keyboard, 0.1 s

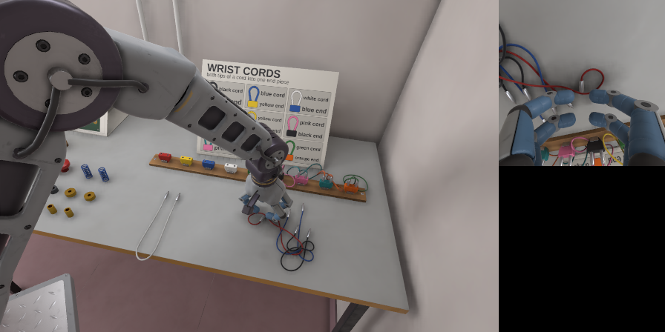R 65 595 485, 10 98 18, -87 0 49, 19, tips 18 -17 131, 18 18 130, -18 17 131, -18 -17 130. Camera 622, 2 67 74, 100 -3 0

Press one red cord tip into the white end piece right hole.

> f5
